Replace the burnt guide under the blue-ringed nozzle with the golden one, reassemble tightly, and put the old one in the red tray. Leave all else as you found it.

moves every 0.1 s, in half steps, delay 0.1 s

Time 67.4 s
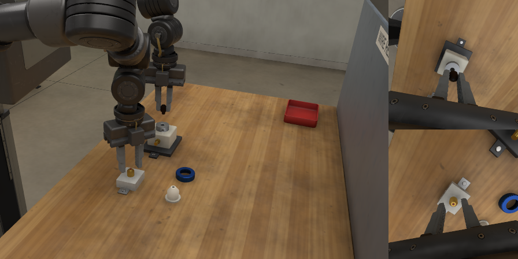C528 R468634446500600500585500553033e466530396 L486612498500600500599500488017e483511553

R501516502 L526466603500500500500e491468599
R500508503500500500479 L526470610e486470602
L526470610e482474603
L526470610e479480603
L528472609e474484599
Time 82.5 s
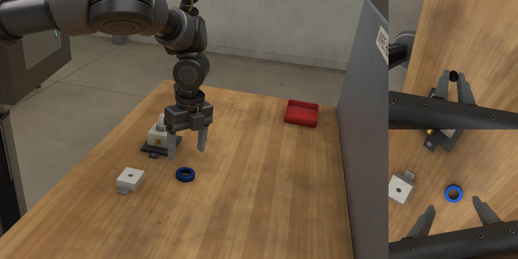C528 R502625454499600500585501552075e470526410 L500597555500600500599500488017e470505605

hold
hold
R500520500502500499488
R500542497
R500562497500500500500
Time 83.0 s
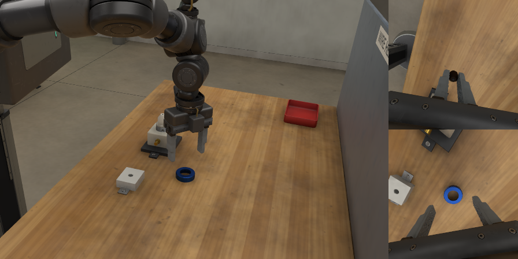C528 R502629454500600500585500552075e471529410 L500597555500600500599500488017e470505605

R500564497
R499558498
R500542500
R498524501
R500510500
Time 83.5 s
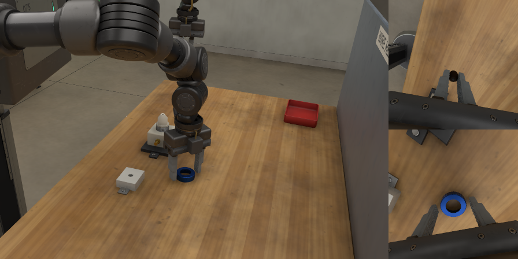C528 R502641454500600500585500552063e473538411 L500597555500600500599500488017e470505605

R500504500
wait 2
R500500500500500500460
R499500498500500500460
R499500498500500500460
hold
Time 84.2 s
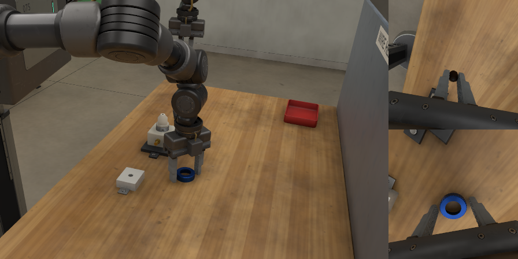C528 R502642454500600500585500552063e473538411 L500597555500600500599500488017e470505605

hold
hold
hold
R498500501500500500460
R498500501500500500490
R500500500500500500490
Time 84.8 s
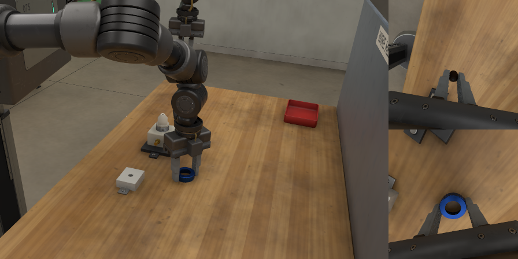C528 R502642454500600500585500552048e473538411 L500597555500600500599500488017e470505605

R500500500500500500490
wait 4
R500476500
R500448500
R500418500
R498400504500498500500e482424499
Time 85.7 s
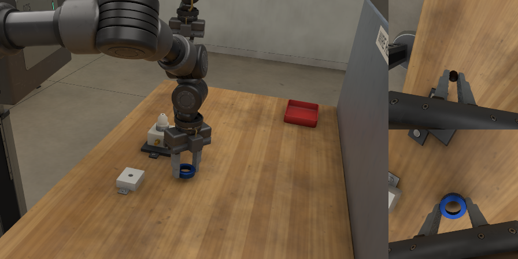C528 R502636454500600500585500552048e472532410 L500597555500600500599500488017e470505605

R493390518500494500500
R485396536500488500500
R472424563498480501500
R464452586498474501500
R459480600500470500500
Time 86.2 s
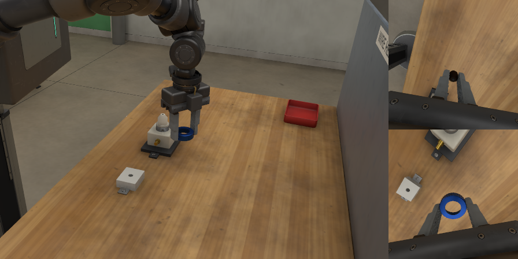C528 R498612463500600500579500561048e468516417 L500597555500600500599500488017e470505605

R458496608501466502500
R457504604501466502500
R460504597500470500500
R467502577502476499500
R478502554500482500500
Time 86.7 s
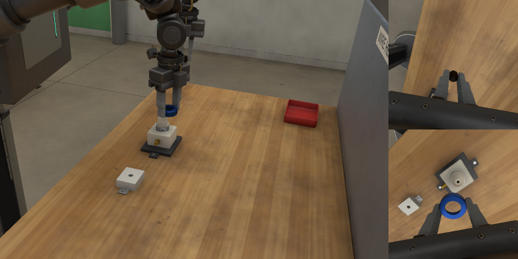C528 R487611488500600499560500580048e470515436 L500597555500600500599500488017e470505605

R489500528
hold
hold
hold
hold
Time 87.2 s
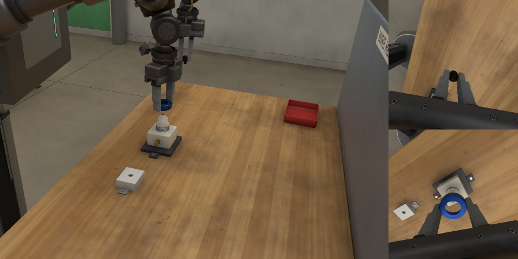C528 R485611493500600500555500584048e470515440 L500597555500600500599500488017e470505605

hold
R499518498
R500536497
R500542497
R500534500
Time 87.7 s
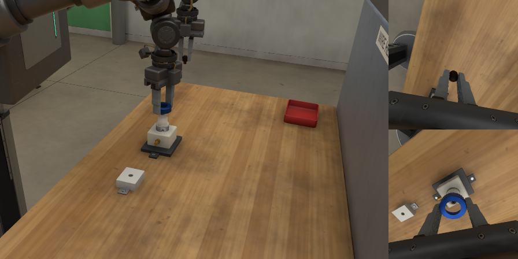C528 R485616493500600499555501584048e472519440 L500597555500600500599500488017e470505605

R500526500
R497522500
R497520500
R500520500
R500520500
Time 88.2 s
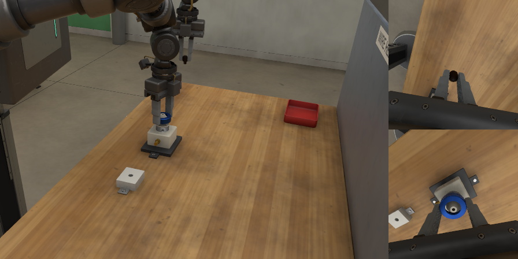C528 R485623493500600500555500584048e473523441 L500597555500600500599500488017e470505605

R500518500
R500512500
hold
hold
hold
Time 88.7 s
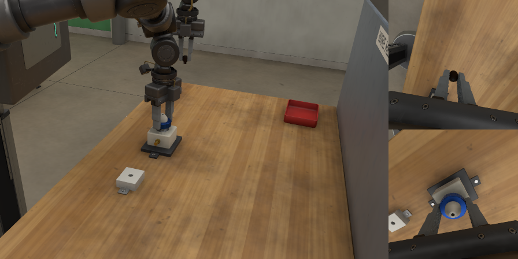C528 R485625493500600500555500584048e474525441 L500597555500600500599500488017e470505605

R499502498500544500500
R499504498502588499500
R500504500502612499500e506522488
R500504500500616500500
R500504500500618500500
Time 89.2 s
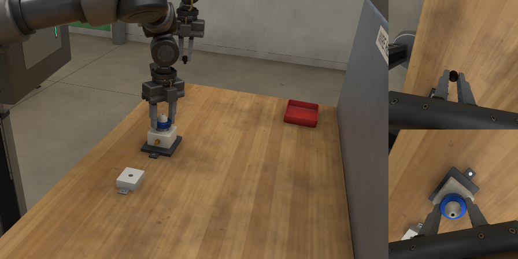C528 R485625493500600500592500540048e475529439 L500597555500600500599500488017e470505605

R500504500500618500500
R500504500500616500500
R500504500500616500500e502506499
R500504500500616500500
R502504499500616500500e500498503
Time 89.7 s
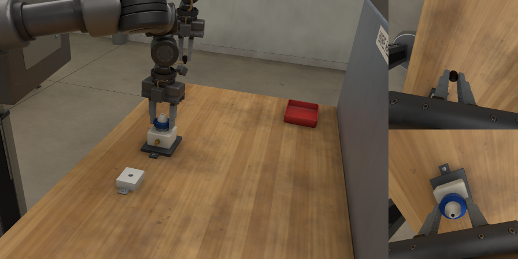C528 R485625493500600500583500444048e476533438 L500596555500600500599500488017e470505605

R502504499500616500500e498494501
R502504499499618498500
R502504499500618500500e500500503
R502504499500618500500
R502504499500616500500e501506502
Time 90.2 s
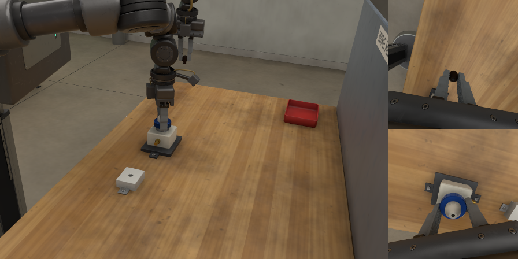C528 R485626493500600500496500400048e475532438 L500596555500600500599500488017e470505605

R502502499500616500500e500500500
R502504499500616500500
R500504497500616500500e498494501
R500504497500616500500
R500504497498616501500e501506502
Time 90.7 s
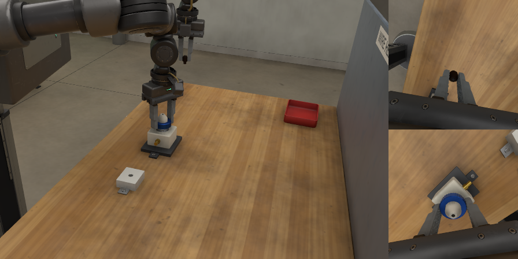C528 R485626494500600500414500449048e475532438 L500597555500600500599500488017e470505605

R500504497500618500500e500498503
R500504497500618500500
R500502497498618501500e500500500
R499502496500608500500e500500500
R499502496500572500500
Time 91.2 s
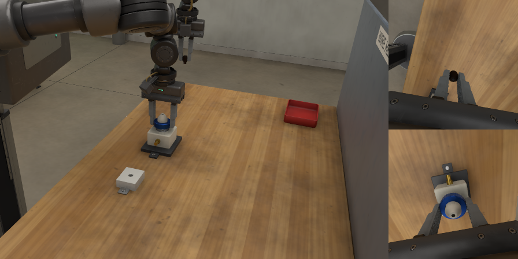C528 R485626494500600500411500546048e475532438 L500597555500600500599500488017e470505605

hold
hold
hold
R498502497498500501510
R498502497498500501509
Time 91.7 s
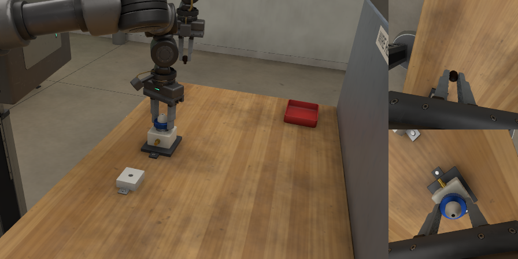C528 R485626494500600500423500564048e476533438 L500597555500600500599500488017e470505605

hold
R499502498
R500500500500476500500
R500500500500434500500e496482505
R500500500500400500500
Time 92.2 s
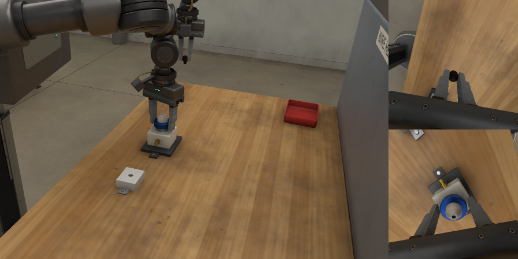C528 R485626493500600500412500547057e475532439 L500597555500600500599500488017e470505605

R500498500500388500500
R498498501501384502500e493474508
R500498500501386502500
R500500500500386500500
R500500500502386499500e491472512
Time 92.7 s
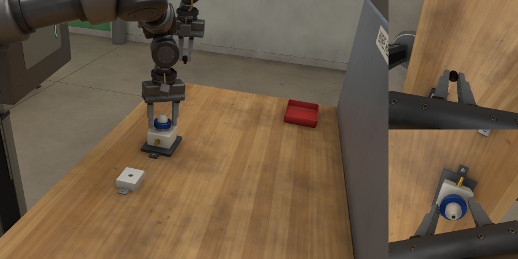C528 R485626493500600500412500452057e474526441 L500597555500600500599500488017e470505605

R499500498500384500500
R499498498500386500500
R500498500500386500500
R500498500500384500500e490474517
R500500500500384500500
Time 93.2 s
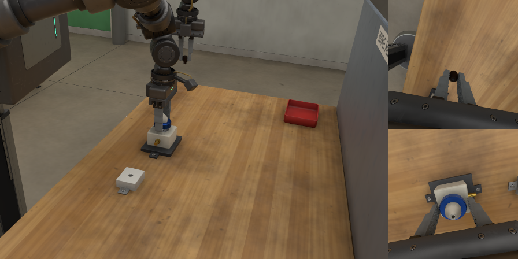C528 R485626493500600500494500400057e471519445 L500597555500600500599500488017e470505605

R500500500500386500500e496490505
R500500500500386500500
R500500500500386500500e501504494
R499498498500386500500
R499498498501384502500e502504493
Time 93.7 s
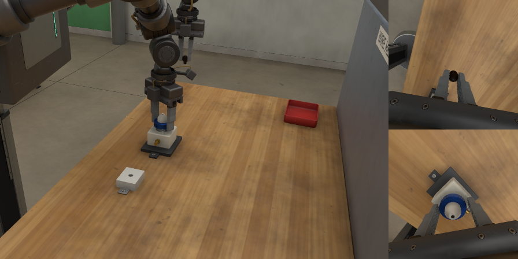C528 R485626493500600500581500441057e471518446 L500597555500600500599500488017e470505605

R500498500500384500500
R500500500500384500500e502502499
R500500500500386500500
R500500500501386502500e502506493
R500500500500386500500
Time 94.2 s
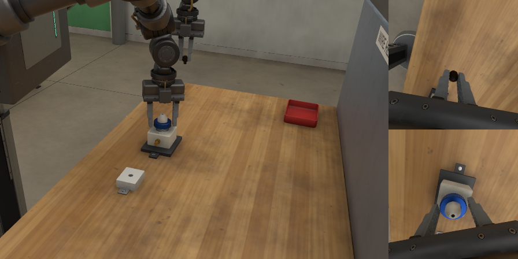C528 R485626493500600500593500536057e471517446 L500597555500600500599500488017e470505605

R500500500500384500500e500500500
R500498500500410500500e504506495
R500498500500452500500
hold
hold
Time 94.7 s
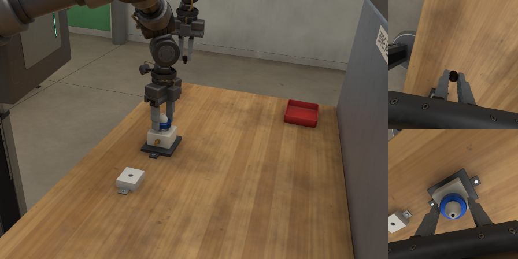C528 R485626493500600500554500584057e471518445 L500597555500600500599500488017e470505605

R497500500500500500460
R497500500500500500460
R500500500500500500460
R500500500500502500460
R499500498500502500490
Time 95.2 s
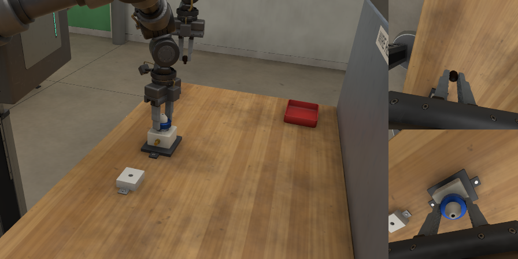C528 R485626493500600500555500584048e471518445 L500597555500600500599500488017e470505605

R499500498500500500490
R499500498500524500490
R499500498500566500500
R499500498500600500500
R499500498500612500500
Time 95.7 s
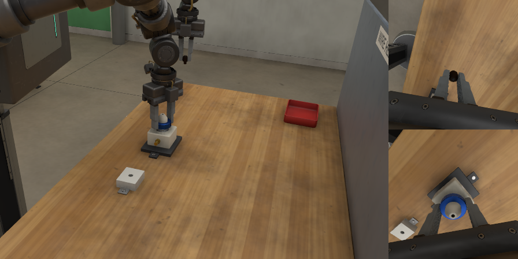C528 R485626493500600500583500556048e472520444 L500597555500600500599500488017e470505605

R499500498500614500500
R499500498500616500500
R499500498500614500500
R499500498500616500500e506522488
R499500498500616500500
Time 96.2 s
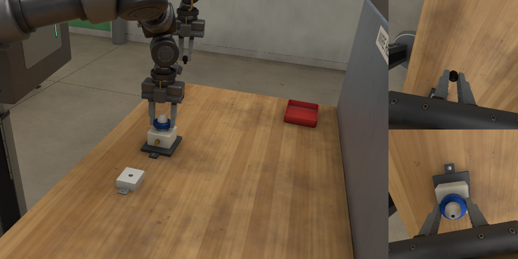C528 R485626493500600500592500461048e474527440 L500597555500600500599500488017e470505605

R499500498500614500500
R499500498500614500500
R499500498500614500500
R499500498500614500500e502510496
R499500498500614500500e500498503
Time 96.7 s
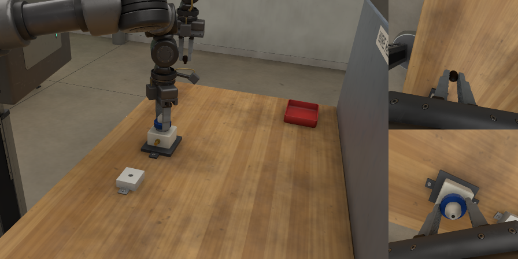C528 R485626493500600500516500401048e476533438 L500597555500600500599500488017e470505605

R499500498500614500500
R499500498500616500500e500500500
R499500498500614500500e498494501
R499500498500614500500
R499500498500616500500e500500500
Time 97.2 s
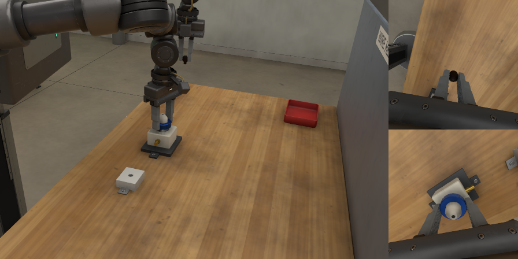C528 R485626493500600500426500433048e476533438 L500597555500600500599500488017e470505605

R499500498500616500500e500498503
R499500498500614500500e498490504
R499500498500614500500e500498503
R499500498500616500500
R499500498500616500500e500498503
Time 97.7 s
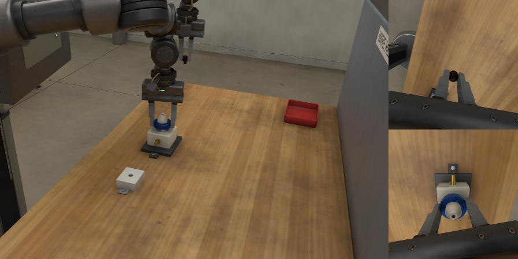C528 R485626493500600500404500528048e476533437 L500597555500600500599500488017e470505605

R499500498500590500500
R499500498500546500500
hold
R499500498500502500500
hold
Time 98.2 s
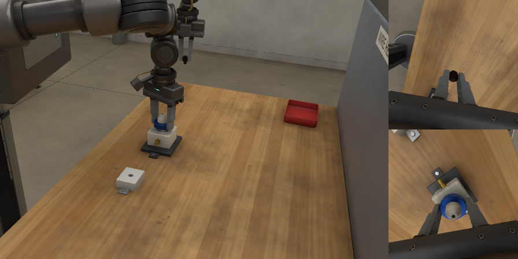C528 R485626493500600500423500564048e476533438 L500597555500600500599500488017e470505605

R499500498500500500510
R499500498500500500509
hold
R500500500
R500500500500492500500
R500500500500456500500
